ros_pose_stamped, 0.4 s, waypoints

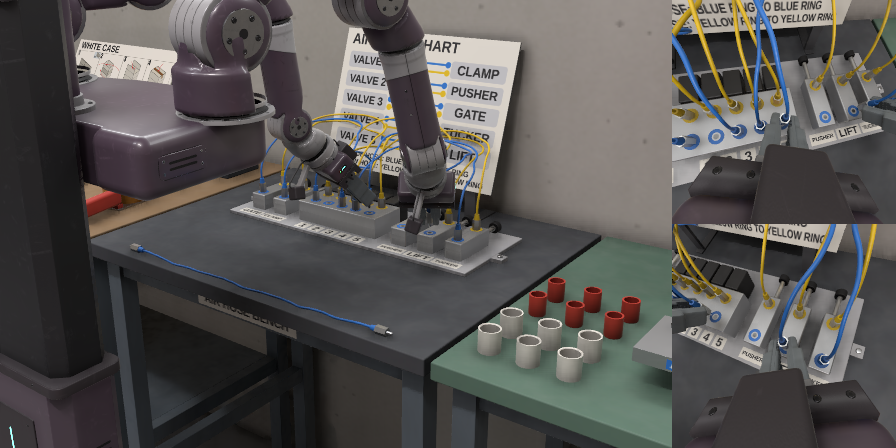R 544 -198 80, 60 33 -73, 50 -87 2, 13. L 548 -47 88, 64 -25 -73, -36 -93 0, 13. Base. Camera -730 -1020 621, 73 59 -34, 63 -78 -2
right_pose: {position: {x: 0.5437, y: -0.1978, z: 0.0800}, orientation: {x: -0.897, y: -0.241, z: -0.359, w: 0.087}}
right_gripper: {position: 0.0135}
left_pose: {position: {x: 0.5483, y: -0.0466, z: 0.0876}, orientation: {x: 0.913, y: -0.173, z: 0.363, w: 0.066}}
left_gripper: {position: 0.0135}
base: {forward: 0.0000, left: 0.0000, turn_left: 0.000}

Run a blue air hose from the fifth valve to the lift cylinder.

right_pose: {position: {x: 0.5436, y: -0.1997, z: 0.0723}, orientation: {x: -0.898, y: -0.239, z: -0.358, w: 0.094}}
right_gripper: {position: 0.0004}
left_pose: {position: {x: 0.5486, y: -0.0469, z: 0.0801}, orientation: {x: 0.912, y: -0.171, z: 0.366, w: 0.070}}
left_gripper: {position: 0.0000}
